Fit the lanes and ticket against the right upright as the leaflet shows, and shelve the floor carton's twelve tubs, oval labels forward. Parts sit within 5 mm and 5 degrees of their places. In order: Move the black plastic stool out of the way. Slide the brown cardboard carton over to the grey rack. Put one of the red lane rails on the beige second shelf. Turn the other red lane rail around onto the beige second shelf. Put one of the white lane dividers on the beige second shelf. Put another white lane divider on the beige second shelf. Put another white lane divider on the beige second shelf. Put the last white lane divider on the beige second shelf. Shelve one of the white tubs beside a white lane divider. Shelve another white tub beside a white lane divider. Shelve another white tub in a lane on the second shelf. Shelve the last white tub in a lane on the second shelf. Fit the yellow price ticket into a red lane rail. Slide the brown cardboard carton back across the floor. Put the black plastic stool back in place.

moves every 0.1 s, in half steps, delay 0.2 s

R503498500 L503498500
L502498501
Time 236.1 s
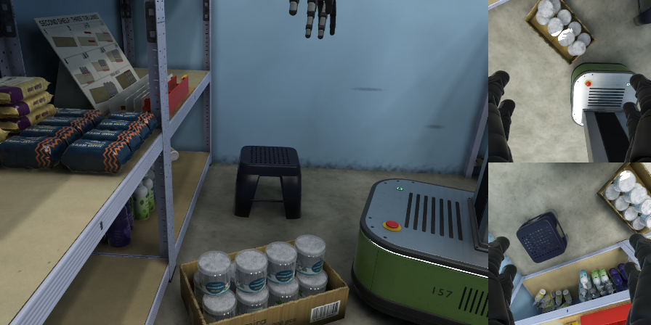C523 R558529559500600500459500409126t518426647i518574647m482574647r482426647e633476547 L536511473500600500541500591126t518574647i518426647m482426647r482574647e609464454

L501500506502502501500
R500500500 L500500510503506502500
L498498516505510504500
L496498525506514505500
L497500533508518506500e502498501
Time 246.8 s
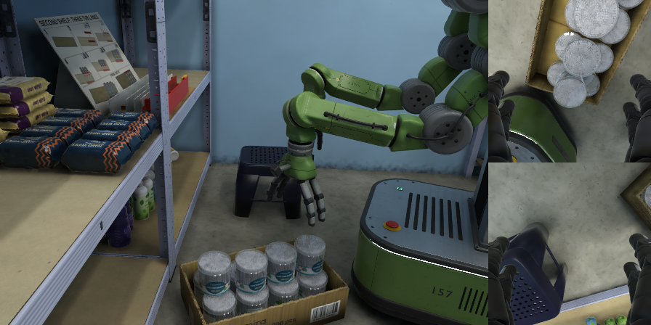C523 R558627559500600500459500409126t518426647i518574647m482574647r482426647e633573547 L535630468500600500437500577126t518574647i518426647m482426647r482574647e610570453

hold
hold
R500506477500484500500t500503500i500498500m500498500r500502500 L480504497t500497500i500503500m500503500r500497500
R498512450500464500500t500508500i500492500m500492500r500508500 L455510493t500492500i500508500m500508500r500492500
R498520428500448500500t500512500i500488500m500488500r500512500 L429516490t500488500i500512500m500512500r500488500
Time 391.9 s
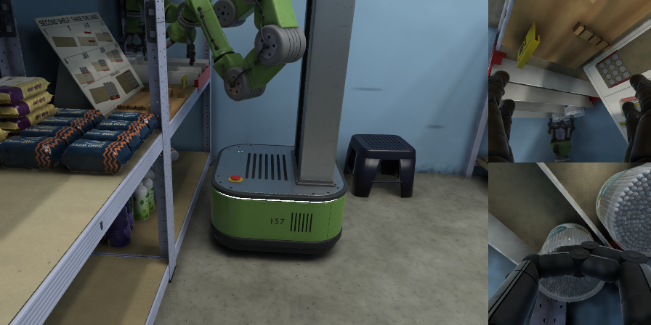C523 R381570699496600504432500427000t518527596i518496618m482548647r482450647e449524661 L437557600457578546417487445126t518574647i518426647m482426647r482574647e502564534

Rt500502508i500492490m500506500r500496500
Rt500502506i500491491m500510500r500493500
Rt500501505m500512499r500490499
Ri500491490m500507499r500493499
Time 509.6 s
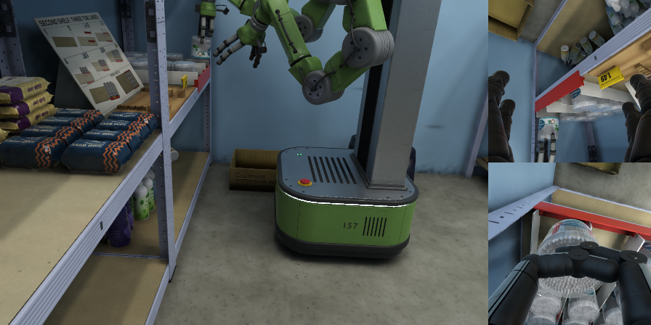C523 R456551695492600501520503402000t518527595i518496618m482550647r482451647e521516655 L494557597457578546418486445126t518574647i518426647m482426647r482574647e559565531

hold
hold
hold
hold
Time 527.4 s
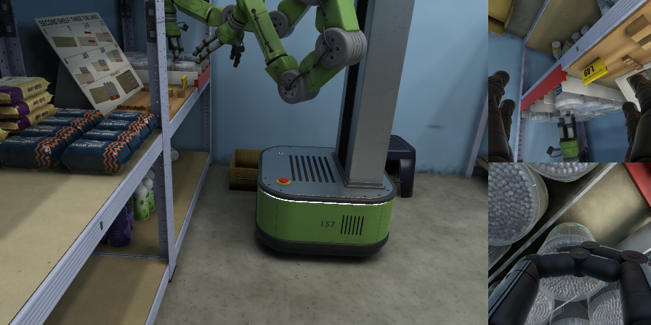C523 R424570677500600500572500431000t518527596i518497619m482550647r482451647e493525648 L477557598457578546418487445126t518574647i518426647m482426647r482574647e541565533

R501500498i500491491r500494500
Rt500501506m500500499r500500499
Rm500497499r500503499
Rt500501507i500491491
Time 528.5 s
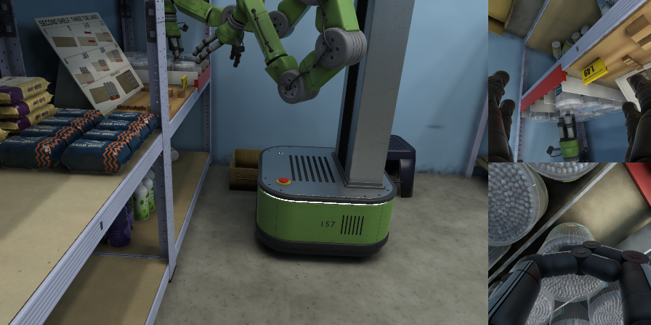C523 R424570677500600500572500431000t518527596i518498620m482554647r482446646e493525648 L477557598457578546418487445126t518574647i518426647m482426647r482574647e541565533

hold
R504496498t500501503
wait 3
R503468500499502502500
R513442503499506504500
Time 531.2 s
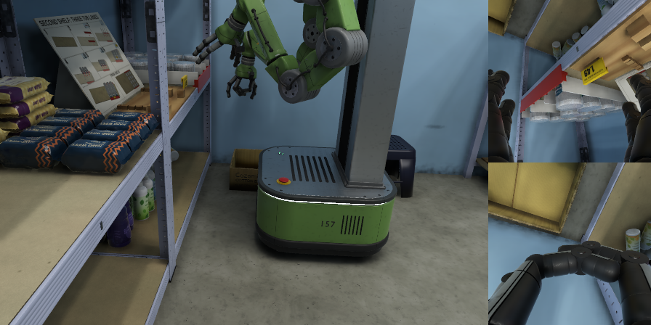C523 R502614685488599505404490475000t518527596i518498620m482554647r482446646e554571624 L477557598457578546418487445126t518574647i518426647m482426647r482574647e541564533

R592604499494558498500
R594602500494558498500
R594602500495556496500
R596602501496556495500
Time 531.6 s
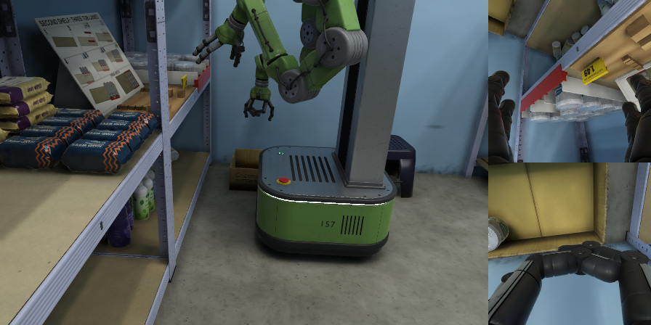C523 R521637684494600503402493519000t518527596i518498620m482554647r482446646e560575615 L477557598457578546418487445126t518574647i518426647m482426647r482574647e541564533

R596600501496556495500
R594598500496556495500
R581586500498548496500
R566570500501538496500
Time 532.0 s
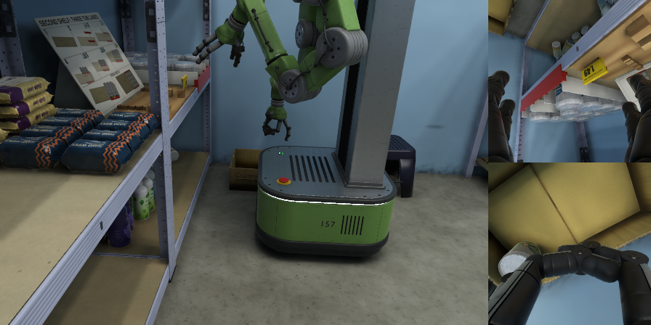C523 R541659684497600500418498558000t518527596i518498620m482554647r482446646e559577611 L477557598457578546418487445126t518574647i518426647m482426647r482574647e541564533

R544548502501528496500
R529528502500516497500
R513512503501508498500
R504502501
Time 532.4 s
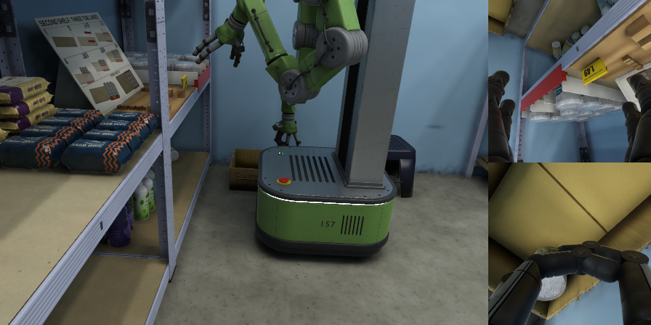C523 R554673684499600499436500577000t518527596i518498620m482554647r482446646e556579614 L477557598457578546418487445126t518574647i518426647m482426647r482574647e541564533

hold
hold
hold
hold
R500500500
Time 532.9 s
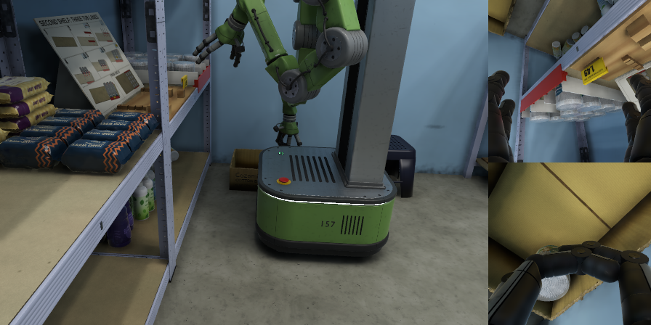C523 R555674684500600500438500578000t518527596i518498620m482554647r482446646e556579615 L477557598457578546418487445126t518574647i518426647m482426647r482574647e541564533

hold
R499500502
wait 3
B496500500
B485500500
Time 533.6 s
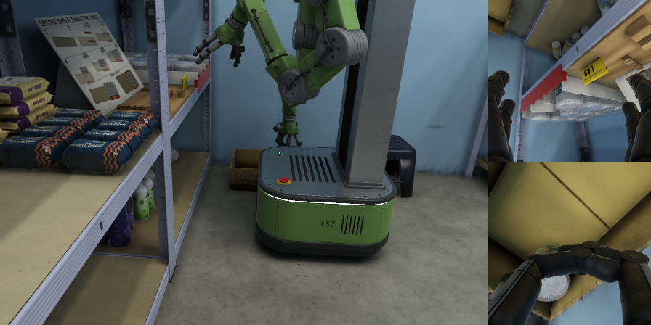C523 R554674685500600500438500578000t518527596i518498620m482554647r482446646e556579615 L477557598457578546418487445126t518574647i518426647m482426647r482574647e541564533

B470500500
R503498500 B460501500
B462501500
B474500500
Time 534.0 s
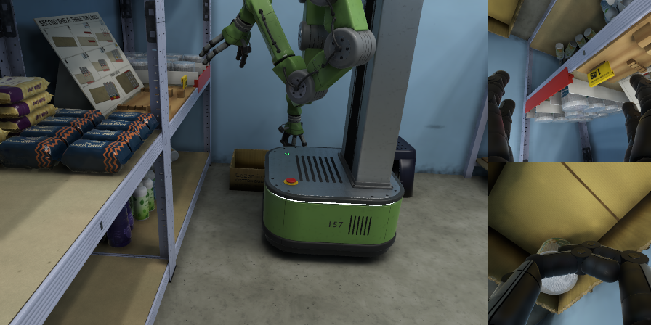C523 R563674684500600500438500578000t518527596i518498620m482554647r482446646e562579615 L485557597457578546417487445126t518574647i518426647m482426647r482574647e547564532

hold
hold
hold
hold
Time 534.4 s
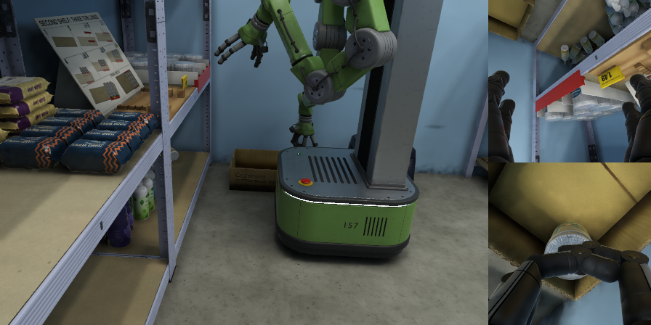C523 R572674684499600500438500578000t518527596i518498620m482554647r482446646e574579614 L495557597456578546418486445126t518574647i518426647m482426647r482574647e559564532

hold
hold
hold
R503522500
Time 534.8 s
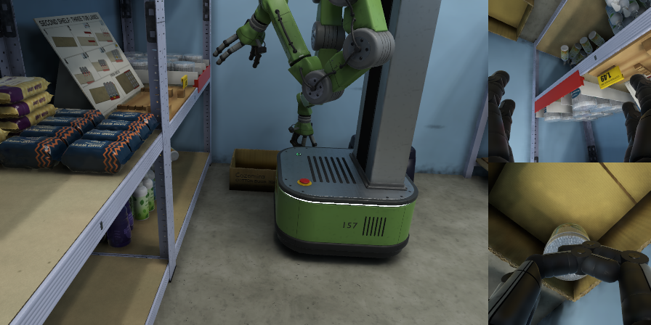C523 R572674684500600500438500578000t518527596i518498620m482554647r482446646e573579614 L494557597457578546418486445126t518574647i518426647m482426647r482574647e558564532

R504544501
R504550501
R502542501
R500532500
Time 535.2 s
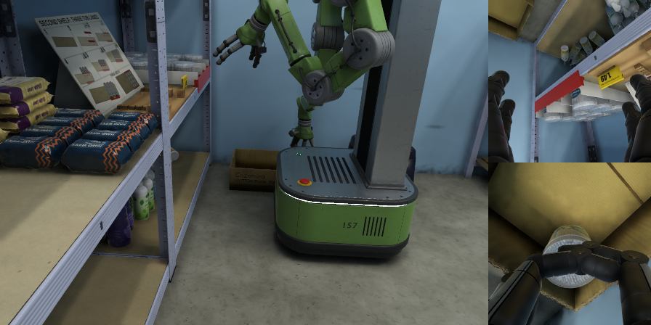C523 R572680684500600500438500578000t518527596i518498620m482554647r482446646e573580616 L494557597457578546418487445126t518574647i518426647m482426647r482574647e558564532

R500524500
R500514500
R500506500
hold
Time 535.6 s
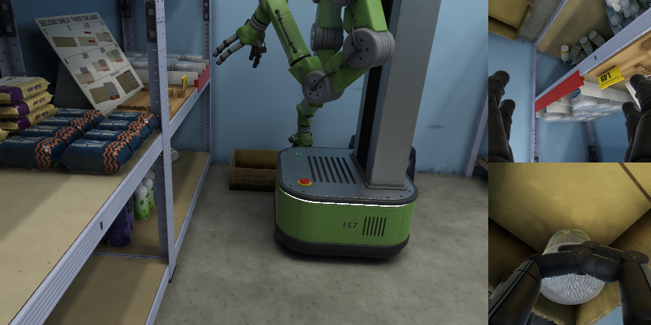C523 R573687684500600500438500578000t518527596i518498620m482554647r482446646e573580621 L494557597457578546418487445126t518574647i518426647m482426647r482574647e558564532

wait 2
Rm500483500r500517500
hold
Rm500483500r500517500
Rm500483499r500516499
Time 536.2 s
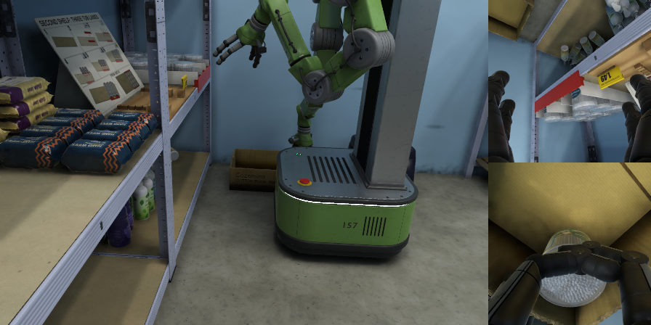C523 R573688684500600500438500578000t518527596i518498620m482548647r482451647e573580621 L494557597457578546418487445126t518574647i518426647m482426647r482574647e558564532

hold
Rm500484499r500516499
Rt500501504
hold
Rt500502505
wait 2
R500458500
R500416500
R501382498
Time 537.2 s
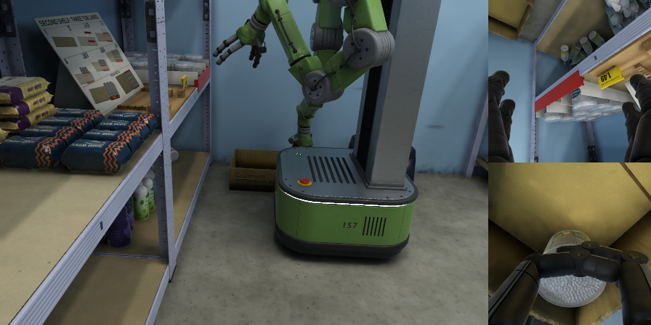C523 R573688684500600500438500578000t518527596i518497618m482548647r482452647e573580621 L494557597457578546418487445126t518574647i518426647m482426647r482574647e558564532

R496368499500496500500
R472370501500488500500
R445382503502476501500
R415400502503462500500
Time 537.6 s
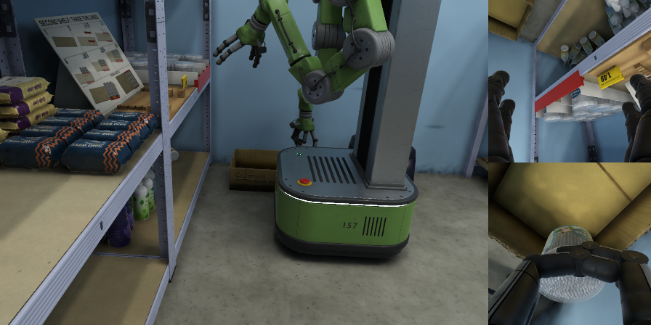C523 R572665684500600501437499577000t518527596i518497618m482548647r482452647e573578610 L494557597457578546418486445126t518574647i518426647m482426647r482574647e558564532

R391416504504452501500
R381424503506448502500
R381424503506448502500
R378422504507448501500
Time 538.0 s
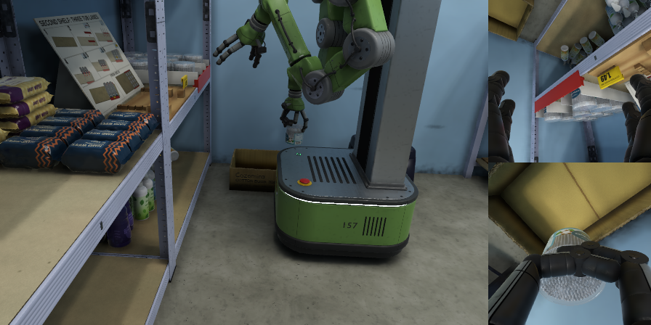C523 R555644685499600504419497559000t518527596i518497618m482548647r482452647e577576608 L494557597457578546418486445126t518574647i518426647m482426647r482574647e558564532

R378422504507446501500
R379424502507446501500
R381422503507446501500
R386412503506444502500
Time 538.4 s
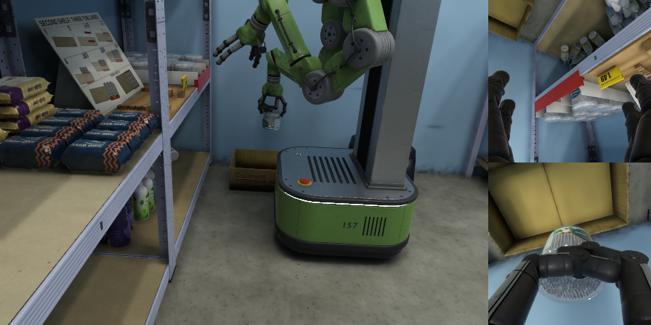C523 R530628685498600509403496525000t518527595i518497618m482548647r482452647e575575618 L494557597457578546418487445126t518574647i518426647m482426647r482574647e558564532

R395402502508442503500
R407392499509438507500
R421384497511434511500
R437376494513432513500
